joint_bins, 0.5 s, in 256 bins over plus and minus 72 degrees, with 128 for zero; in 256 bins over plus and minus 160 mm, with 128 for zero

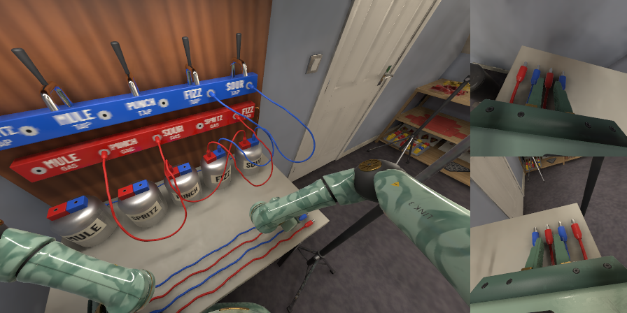R joints 77 17 -127 96 89 -128 26, 428 -239 30, 37 -71 -60, -88 -47 0, 21. L joints 63 49 -130 126 106 -128 84, 105 372 29, -38 70 -61, 87 49 1, 21. Torso joints 373. Base. Camera 136 -1 614, 72 -1 -69, -2 -100 0

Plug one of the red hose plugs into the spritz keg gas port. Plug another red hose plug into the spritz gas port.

125 130 129 122 119 136 119 49 123 132 129 124 120 132 121 49 128 128 128 128
